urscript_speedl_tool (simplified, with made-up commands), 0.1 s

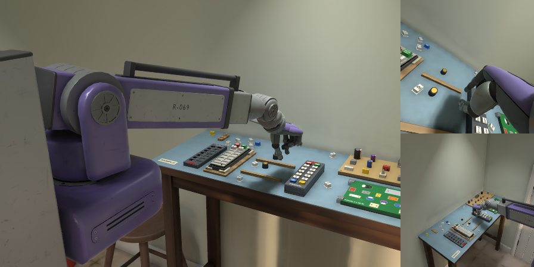R 244 494 1176, 9 99 12, 70 -15 70, 6, tips 15 30 122, 15 66 123, 6 36 86, -8 31 78, -18 32 70. Base. Camera 559, -1 34 94, 100 3 0

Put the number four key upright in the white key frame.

speedl(in_tool([-0.180, -0.018, -0.015, 0.15, 0.14, -1.16]), a=5)
rq_move(237)
set_thumb([0.000, 0.000, 0.000])
set_index([0.000, 0.000, 0.000])
set_middle([0.000, 0.000, 0.000])
set_ring([0.000, 0.000, 0.000])
set_little([0.000, 0.000, 0.000])
set_base([0.000, 0.000, 0.00])
